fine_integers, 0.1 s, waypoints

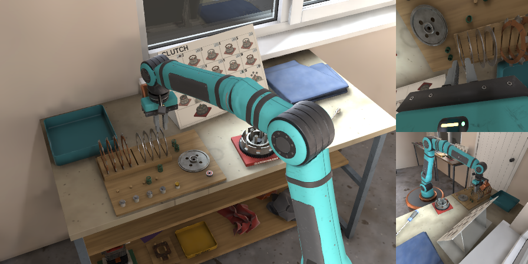R 801 -14 130, 1 2 -100, 33 94 2, 16. Camera -161 671 1103, 57 -50 -65, -68 -74 -2
80135,-1358,13014,5323,30907,345,1609

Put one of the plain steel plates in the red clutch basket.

80128,-1328,12184,5322,30898,343,9
